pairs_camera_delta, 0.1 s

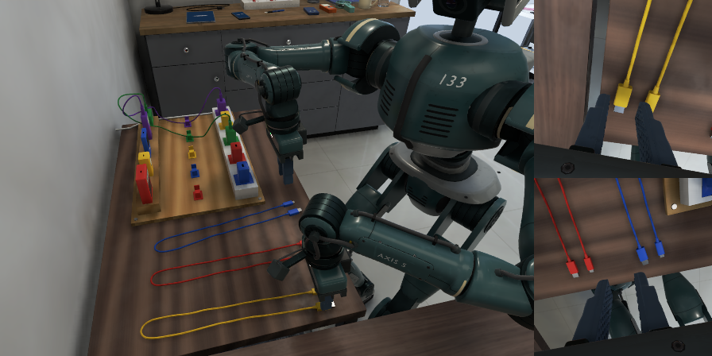R 41 -9 766, 8 77 63, -25 -60 76, 24. L 106 222 661, 10 77 63, -18 -61 77, 28. Base. Camera 614, 0 -79 -62

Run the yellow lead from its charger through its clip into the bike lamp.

L: position x=+2 y=+15 z=+13 rotation rx=+0.0 ry=+0.2 rz=+0.3 | base forward=+0 left=+0 turn_left=+0.0
